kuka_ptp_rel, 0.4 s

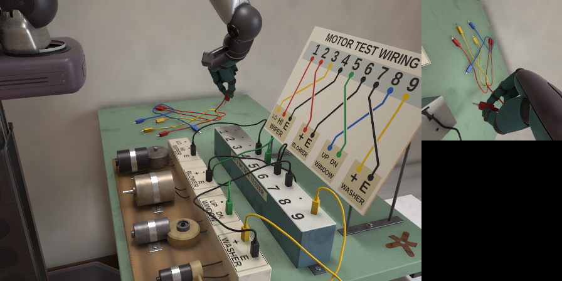R joints 10 48 -14 97 -122 -66 3, 514 -36 173, 34 12 -93, -34 94 0, 0, tips 17 38 123, 16 60 125, 6 45 62, -10 43 56, -22 42 50. Torso joints 800. Base. Camera 148 -930 489, 30 85 -43, 94 -33 0

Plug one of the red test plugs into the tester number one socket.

PTP_REL {A1 11.55, A2 0.32, A3 3.58, A4 6.24, A5 12.23, A6 2.29, A7 -18.89}
